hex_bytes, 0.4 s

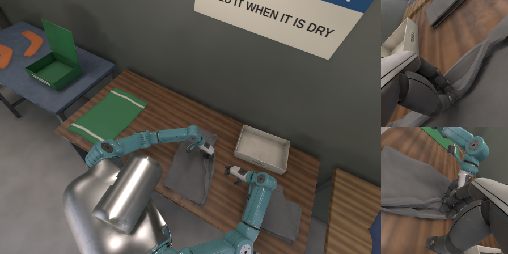R 308 1003 395, -6 100 7, -67 -9 74, 45, tips 15 17 125, 21 77 125, 4 77 125. L 201 1131 582, 0 100 1, -98 0 21, 0, tips 17 -42 122, 22 -56 125, 5 -55 123. Base. Camera 1166, 8 81 57, 100 -10 0

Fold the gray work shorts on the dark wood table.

80080080080080080087F80080080080080080080080080080777F7177C28097FEFFF8007F47F9800800800800800800800800800
